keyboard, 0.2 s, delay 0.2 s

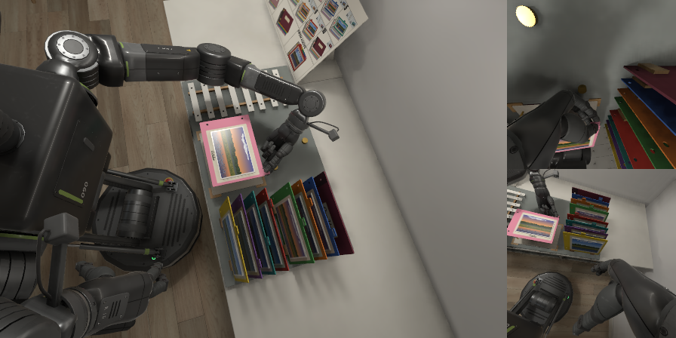R -177 489 -20, -41 88 25, 89 44 -9, 96, tips 15 -12 123, 23 106 124, 6 106 125, -10 40 66, -22 39 60. L 107 713 243, -58 10 -81, 6 -99 -16, 0, tips 14 -40 124, 24 -51 125, 5 -53 125, -10 -43 56, -22 -42 51. Base. Camera 1592, 9 94 32, 100 -9 0

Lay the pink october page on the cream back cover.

L> f1 k1
